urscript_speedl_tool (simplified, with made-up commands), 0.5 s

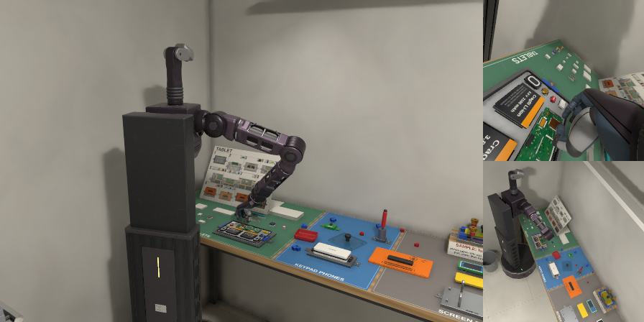R 12 732 1606, 0 100 0, -78 0 63, 5, tips 14 27 91, 15 52 92, 5 36 62, -8 33 55, -18 33 49. Base. Camera 754, 0 27 96, 100 -1 0

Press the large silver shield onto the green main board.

speedl(in_tool([0.009, 0.111, -0.032, -0.02, 0.00, -0.46]), a=5)
rq_move(202)
set_thumb([0.000, -0.017, 0.000])
set_index([-0.002, 0.017, 0.000])
set_middle([0.000, 0.000, 0.000])
set_ring([0.000, 0.000, 0.000])
set_little([0.000, 0.000, 0.000])
set_base([0.000, 0.000, 0.000])
